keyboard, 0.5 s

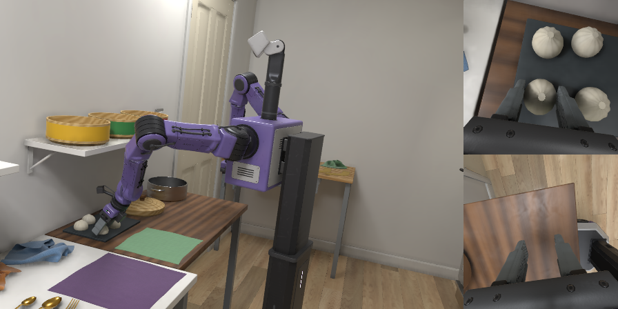R 49 550 2125, 3 100 9, 95 0 -30, 44. L -428 625 1560, -51 85 16, 30 0 95, 50. Base. Camera 1457, 2 18 98, 99 -11 0

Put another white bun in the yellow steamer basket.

L> d23 r51 s20 l1 x1
